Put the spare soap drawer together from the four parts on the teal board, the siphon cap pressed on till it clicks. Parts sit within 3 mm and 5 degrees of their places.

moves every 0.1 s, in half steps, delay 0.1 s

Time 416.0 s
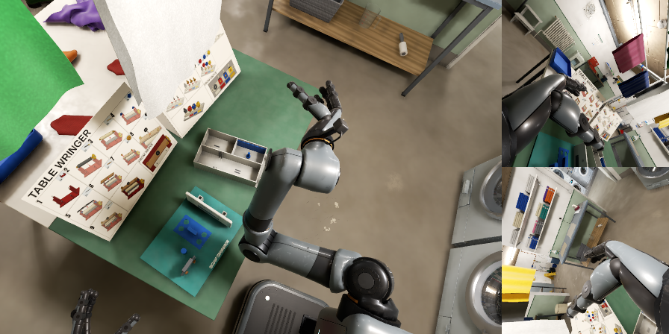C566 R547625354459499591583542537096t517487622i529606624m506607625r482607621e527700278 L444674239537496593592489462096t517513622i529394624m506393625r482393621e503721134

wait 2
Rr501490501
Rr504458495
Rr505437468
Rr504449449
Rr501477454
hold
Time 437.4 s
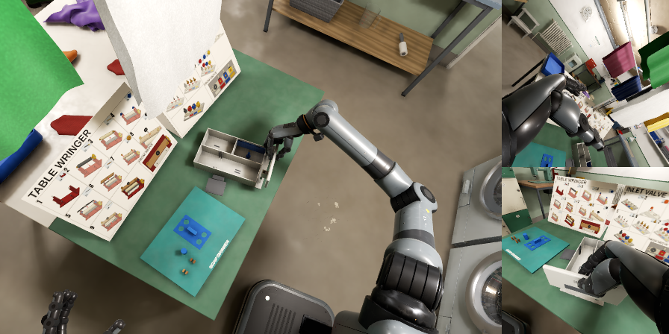C566 R543714352487586451405503530004t516535623i524555625m506556624r486542557e632674303 L444647239537496593592489462096t517513622i529394624m506393625r482393621e503694134

R497508497500502504500
R496510500
R496510500499502503500
R496508500501502502500
R497508499501502504500
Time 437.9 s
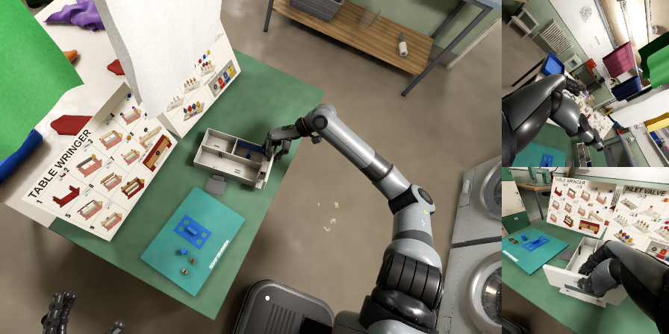C566 R542717351484585450405500532004t517535623i524555625m506555624r486543556e631676302 L444647239537496593592489462096t517513622i529394624m506393625r482393621e503694134

R497510497500502504500
R497512497
R496516500
R499502503500500500500
hold
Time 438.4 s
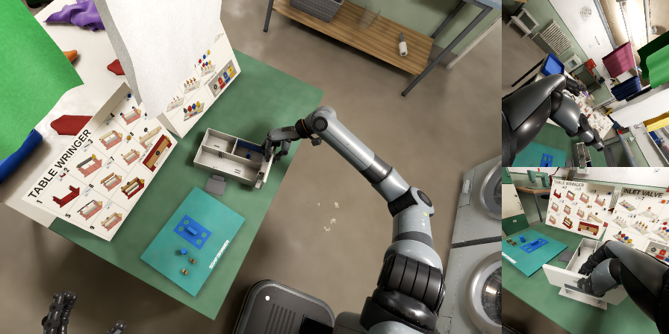C566 R541718351481585451405498533004t517534623i524554625m506555624r486543556e631678301 L444647239537496593592489462096t517513622i529394624m506393625r482393621e503694134

R498502501
hold
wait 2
R500502500
R502498499
R502494499
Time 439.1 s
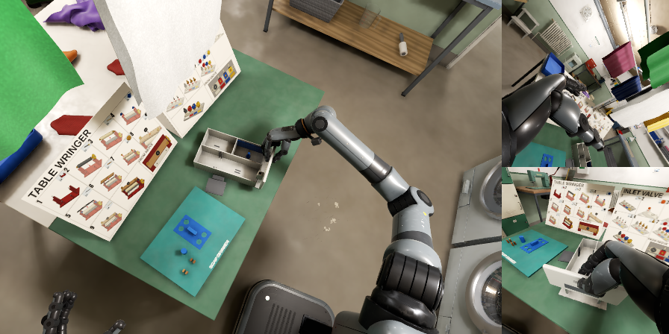C566 R541718351481585451405498532004t517534623i524554625m506555624r486543556e631678301 L444647239537496593592489462096t517513622i529394624m506393625r482393621e503694134

R500494500
hold
hold
hold
R500498500
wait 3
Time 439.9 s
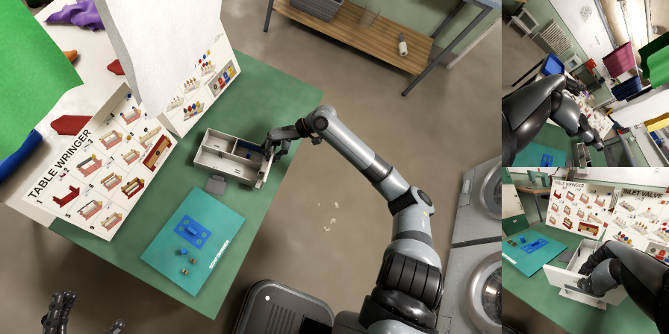C566 R541717351481585451405498532004t517534623i524554625m506555624r486543556e631678301 L444647239537496593592489462096t517513622i529394624m506393625r482393621e503694134

hold
R506500498499500498500
R510500498
R512500498
R510502498500498500500
R508504499
R504508500
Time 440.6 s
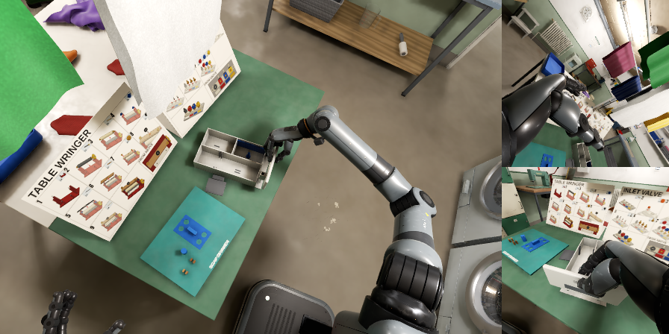C566 R543717351482585450405499532004t517534623i524554625m506555624r486543556e632677300 L444647239537496593592489462096t517513622i529394624m506393625r482393621e503694134

R502510499m500488494
R500510500
R500510500
R502510499
R502510499
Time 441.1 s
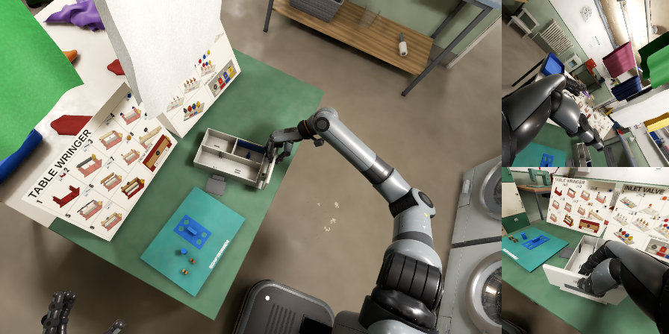C566 R544720351482585450405499532004t517534623i524554625m506555624r486543556e632678300 L444647239537496593592489462096t517513622i529394624m506393625r482393621e503694134

R500512500
R499512498
R499510498
R502510499
R502510499
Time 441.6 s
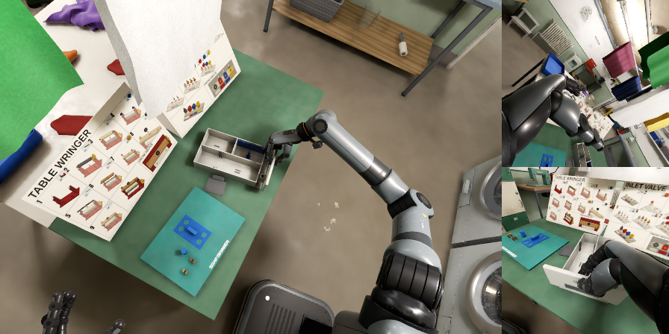C566 R544723351482585450405499532004t517534623i524554625m506555624r486543556e631679299 L444647239537496593592489462096t517513622i529394624m506393625r482393621e503694134

R500510500
R500510500
R500510500
R500510500
R500510500
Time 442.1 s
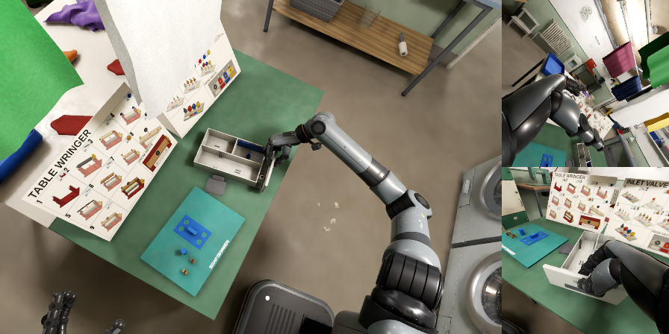C566 R544726351482585450405499532004t517534623i524554625m506555624r486543556e631680299 L444647239537496593592489462096t517513622i529394624m506393625r482393621e503694134

R502512499
R502512499
R500510500
R500510500
R499510498
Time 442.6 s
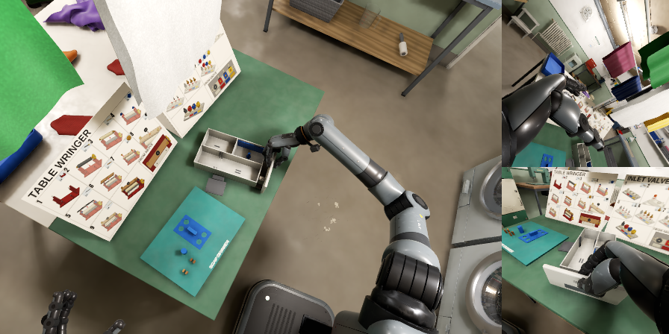C566 R544729351482585450405499532004t517534623i524554625m506555624r486543556e630681299 L444647239537496593592489462096t517513622i529394624m506393625r482393621e503694134

R499510498
R502512499
R502512499
R498500501
R500500500
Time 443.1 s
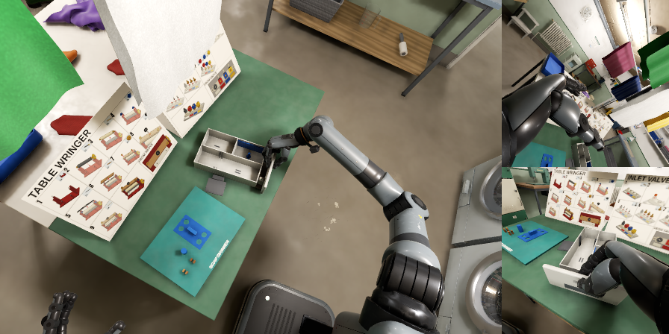C566 R544731351482585451405498532004t517534623i524554625m506555624r486543556e629682299 L444647239537496593592489462096t517513622i529394624m506393625r482393621e503694134

hold
hold
hold
hold
R500502500t505525490i499485494m500490495
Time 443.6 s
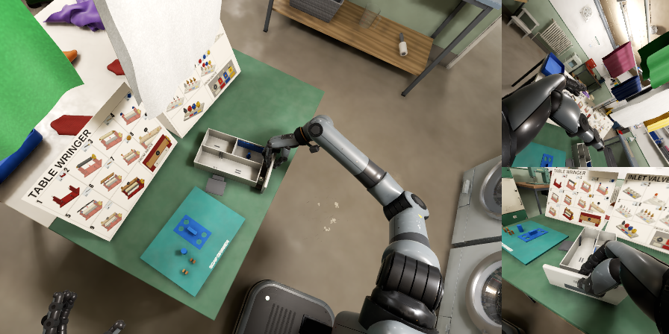C566 R544730351482585450405499532004t517534623i524554625m506555624r486543556e630682299 L444647239537496593592489462096t517513622i529394624m506393625r482393621e503694134

Rt502511497i499494498m500496498
R502502499t500499500i500501500m500501500
Rm500501500
Rt500498500i500501500m500501500
Rt500498500i500502500m500502500
Rt500496500i500505500m500505500r500500501
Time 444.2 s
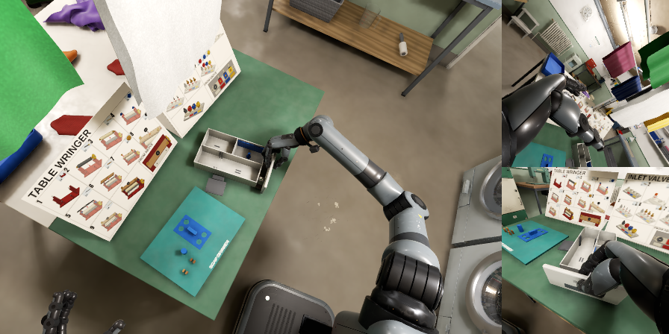C566 R544731351482585450405499532009t517532624i524557626m506557625r486543556e630682299 L444647239537496593592489462096t517513622i529394624m506393625r482393621e503694134

Ri501507499m500505500r500499505
Rt500499500i501505499r500497506
Rt500502500r500498507
Rt500501500i500502500m500502500r500499505
R501492502t500498500i500503500m500504500r500500504
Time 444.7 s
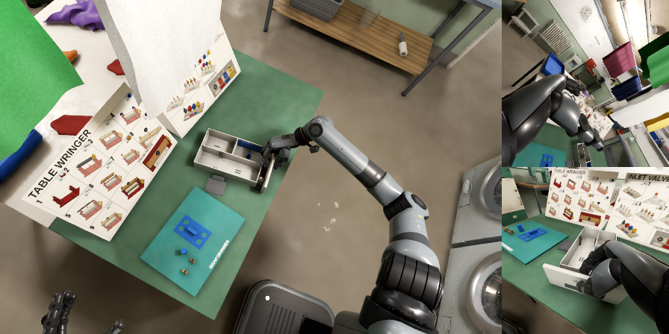C566 R544731351482585450405499532017t517530624i525563625m506563625r487541563e630682298 L444647239537496593592489462096t517513622i529394624m506393625r482393621e503694134

R502482506
R504466511i500502500
R505454513
R506446515
R505444513
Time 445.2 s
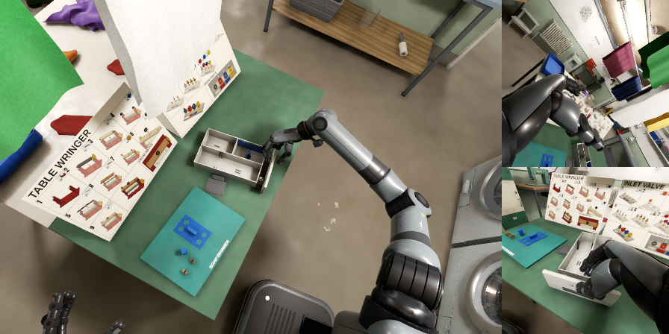C566 R545723353482585451405499532022t517527624i525566625m506566625r487541566e630680300 L444647239537496593592489462096t517513622i529394624m506393625r482393621e503694134

R502456510
R503472507
R501484504
R501494502
R500498500
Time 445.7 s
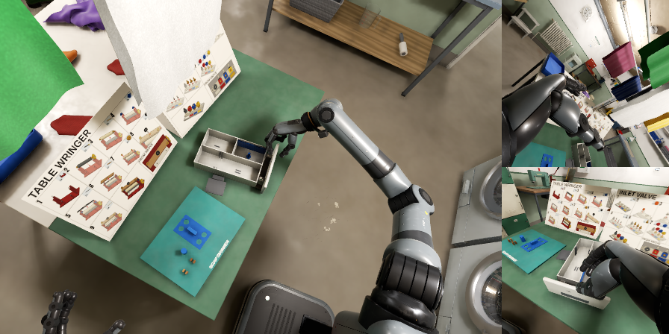C566 R546714356482585450405499532022t517527624i525566625m506566625r487541566e631676302 L444647239537496593592489462096t517513622i529394624m506393625r482393621e503694134

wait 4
Rt500499500i500501500
Rt500493501i501509502m500493495
Rt500479502i502523503m500482481
Rt500468500i503532500m500481466
Rt501468497i503528497m500486460
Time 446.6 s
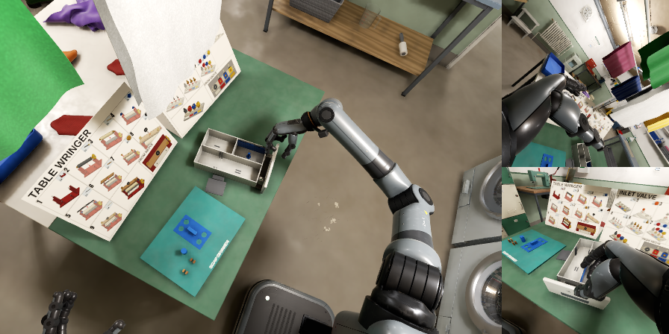C566 R546714356482585450405499532037t516514626i527583628m506553612r487541566e631676302 L444647239537496593592489462096t517513622i529394624m506393625r482393621e503694134

Rm500495474
Rt500490497m500498489
Rm500500495
Rm500500496
hold
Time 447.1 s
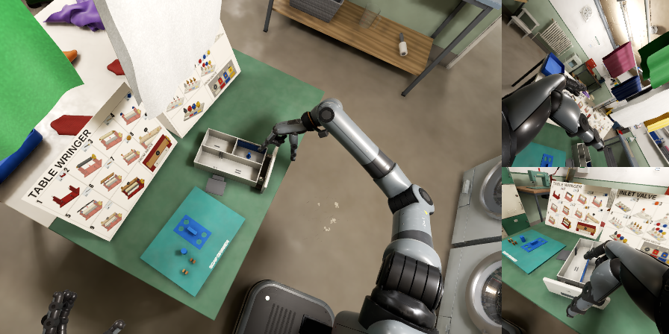C566 R546714356482585450405499532069t517488622i529603625m506544577r487541566e631676302 L444647239537496593592489462096t517513622i529394624m506393625r482393621e503694134

Rt500505501i500499500
R492502497504500499500t500513502i499494501
R482504492511502496500t500518501i499490500
R468508483521502494500t500515501i499492499
R451512472533502491500t500512500
R435516465542504488500t500507500i500494499
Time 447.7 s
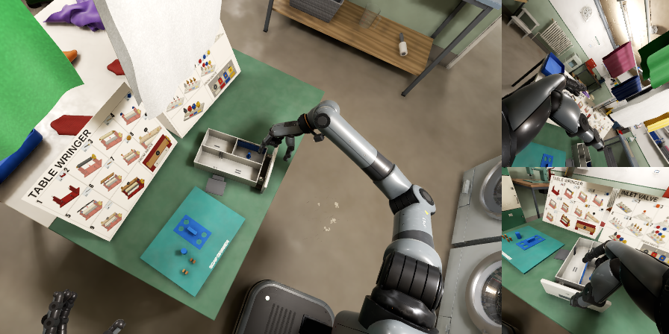C566 R542715354484589458405499532046t517504624i528591626m506544575r487541566e632676301 L444647239537496593592489462096t517513622i529394624m506393625r482393621e503694134

R424520459549504488500
R421522456551504487500t500511499i499493500m500500499
R418522455553504488500t500501500i500498500
R416524455553504488500t500499500i500497500
R415526453553504486500t501509499i499486499m500500498r500500499
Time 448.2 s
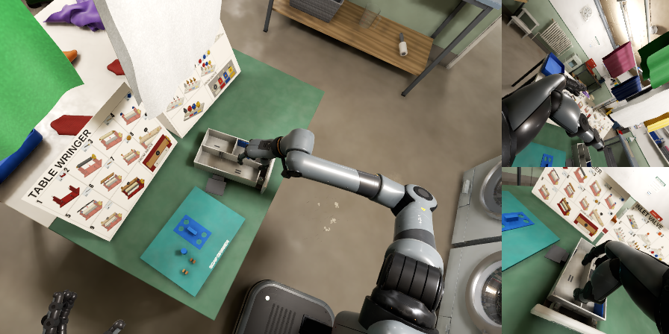C566 R523721345496600500406496534031t517516623i527583625m506544575r487541566e631676302 L444647239537496593592489462096t517513622i529394624m506393625r482393621e503694134

R416526455554506485500t500498500i500497500m500500501r500500501
R417528457554506485500m500500501
R425530461548504486500
R433530466542502488500
R453528478531502492500
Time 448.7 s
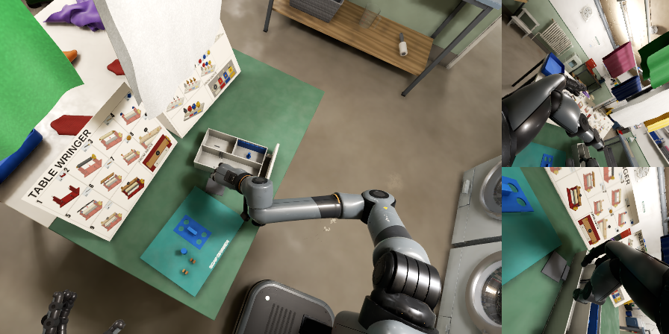C566 R502728335510588546407492535032t517513623i527580625m506544575r487541567e610690302 L444647239537496593592489462096t517513622i529394624m506393625r482393621e503694134

R475524490518500495500
R490518497507500497500
R496510500504500499500
R498504501
hold
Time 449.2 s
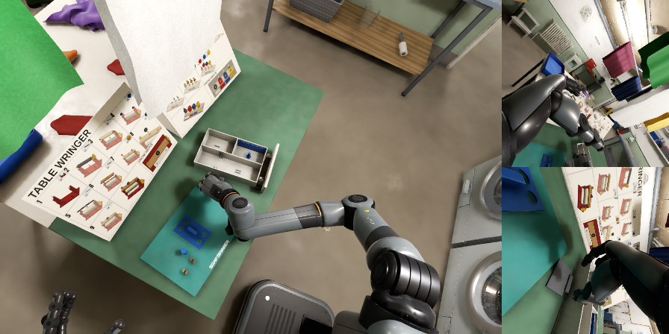C566 R495734333514579560407491535033t517512623i527580625m506544575r487541567e601695300 L444647239537496593592489462096t517513622i529394624m506393625r482393621e503694134

hold
hold
hold
R502508506
R502516512
R505528519
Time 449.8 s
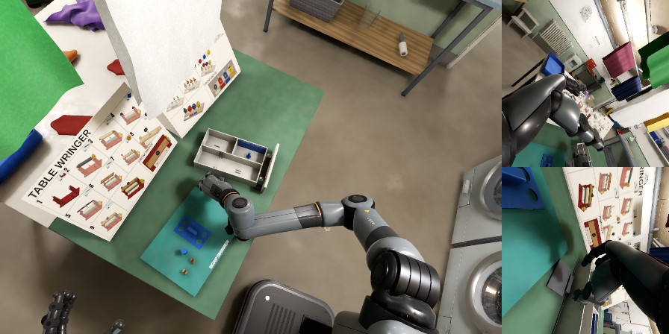C566 R495735333514579560407491534033t517512623i527580625m506544575r487541567e601695300 L444647239537496593592489462096t517513622i529394624m506393625r482393621e503694134

R506536528502502499500
R507538529
R506536526t500503500i500497500
R505528519t500506500i500495500
R506520515
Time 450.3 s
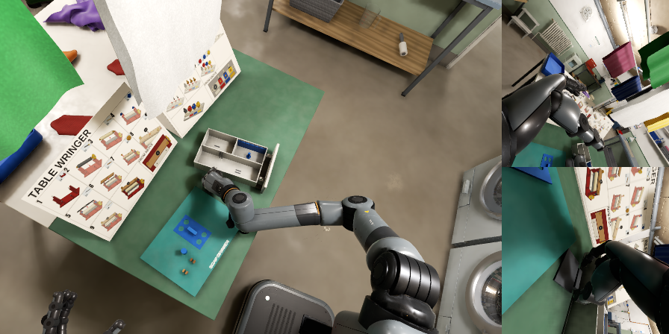C566 R497744340515578561407491535031t517513623i526579625m506544575r487541567e601695299 L444647239537496593592489462096t517513622i529394624m506393625r482393621e503694134

R503510507t500504500i500495500
Rt500503500i499495500
R500502500t500499500i500499500
Rt501506499i500494499m500500499r500500499
Rt501513498i499489497m500500497r500500497
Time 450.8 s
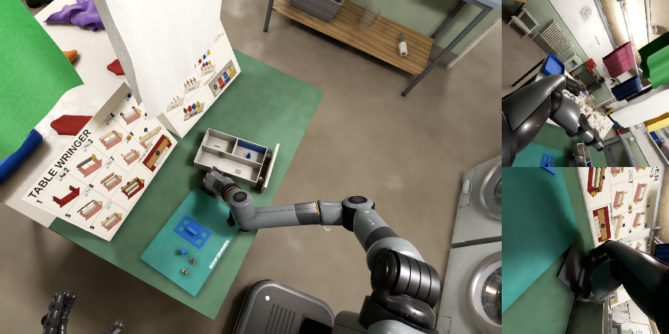C566 R497746342515578561407490535026t516517623i526575625m506544575r487541567e601696299 L444647239537496593592489462096t517513622i529394624m506393625r482393621e503694134

Rt502517497i499484496
Rm500500497r500500497
Rt503517497i499484496m500500497r500500497
Rm500500497r500500497
Rm500500497r500500497
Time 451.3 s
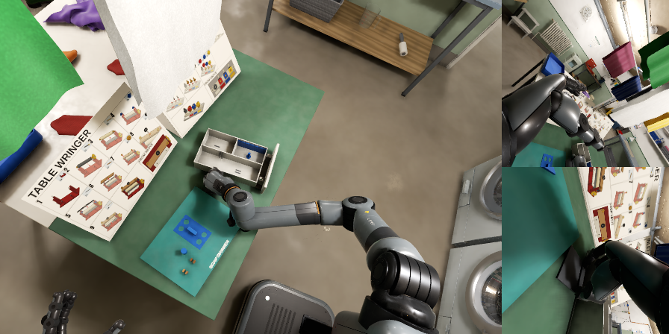C566 R497746342515578561407490535023t516519623i526573624m506544570r487541562e601696299 L444647239537496593592489462096t517513622i529394624m506393625r482393621e503694134

R500498500m500500497r500500497
R500484500
R500470500t503514498i499486498m500500497r500501497
R498458494500506500500t502509499i499491499m500500497
R496456489500516500500t502507499i499493499
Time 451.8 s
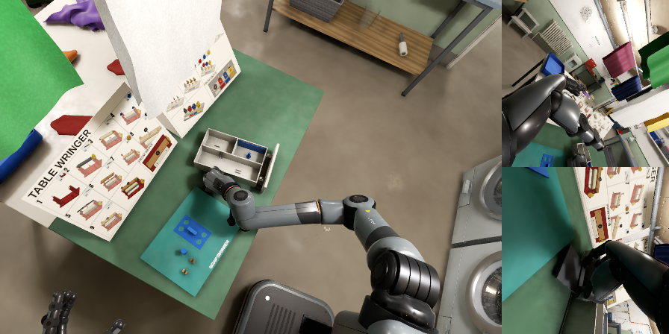C566 R497742342515578560407491536023t516519623i526573625m506544566r487541558e602695300 L444647239537496593592489462096t517513622i529394624m506393625r482393621e503694134

R491468478500524500500t502508499i499492498m500501498r500501499
R487484473500532500500t502507499
R488496468500536500500t502509499i499491498
R487500466500538500500i499492499
R487500466500538500500t502511498i499490498
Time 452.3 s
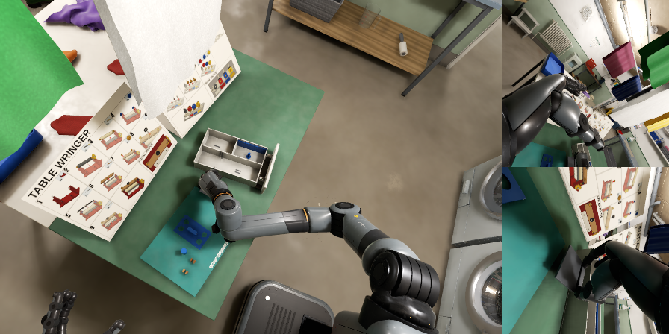C566 R495736335530579554420490559024t516518623i526573625m506545563r486543557e592700295 L444647239537496593592489462096t517513622i529394624m506393625r482393621e503694134

R487500466500538500500t502512498i499488498
R487502466500538500500t501507499i499492499e435508471
R487502466500538500500t501509499i499490498e436504473
R488500468500538500500t501508499i499491498
R488502468500538500500i499492498
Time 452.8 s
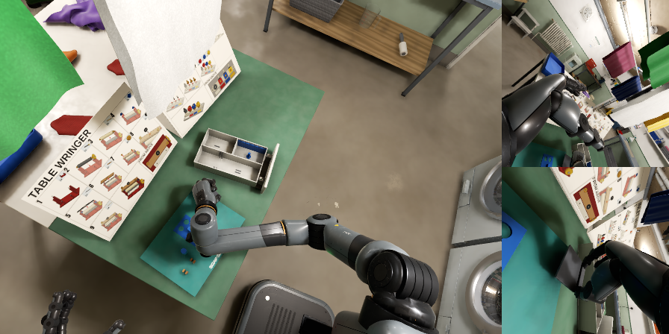C566 R493736326546579541445489583024t516519623i526573625m506545563r486543557e576703287 L444647239537496593592489463096t517513622i529394624m506393625r482393621e503694134

R489504472500534500500t502510499i499491498
R493506477500528500500t502511498i499489498
R496510484500520500500t502513498i499487498
R496512491500512500500t502511498i499489498
R499508496t502507499i499493499
